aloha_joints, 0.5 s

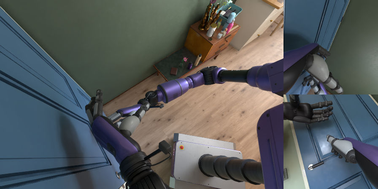R joints 26 30 -40 93 -26 21 122, 778 -38 1022, 9 98 -16, 82 2 57, 0, tips 113 167 139, 40 140 184, 9 147 194, -23 137 185, -56 120 159. L joints 52 0 -30 113 33 -80 73, 741 -157 1338, 4 -86 -51, -99 3 -13, 168, tips 26 19 216, 37 -182 218, 7 -183 219, -22 -184 213, -49 -181 180. Torso joints 526. Camera 599 28 1867, 12 -39 -91, -98 -18 -5
[0.905, 0.000, -0.519, 1.968, 0.576, -1.388, 1.266, 1.00, 0.026, 0.019, 0.216, 0.037, -0.182, 0.218, 0.007, -0.183, 0.219, -0.022, -0.184, 0.213, -0.049, -0.181, 0.180, 0.455, 0.528, -0.691, 1.617, -0.449, 0.374, 2.123, 0.00, 0.113, 0.167, 0.139, 0.040, 0.140, 0.184, 0.009, 0.147, 0.194, -0.023, 0.137, 0.185, -0.056, 0.120, 0.159, 0.526]

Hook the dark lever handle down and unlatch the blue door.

[0.906, 0.000, -0.518, 1.967, 0.578, -1.388, 1.265, 1.00, 0.026, 0.018, 0.216, 0.037, -0.182, 0.218, 0.007, -0.183, 0.219, -0.022, -0.184, 0.213, -0.049, -0.181, 0.180, 0.488, 0.551, -0.733, 1.602, -0.455, 0.405, 2.144, 0.00, 0.113, 0.167, 0.139, 0.040, 0.140, 0.183, 0.009, 0.147, 0.194, -0.023, 0.137, 0.185, -0.056, 0.120, 0.159, 0.526]
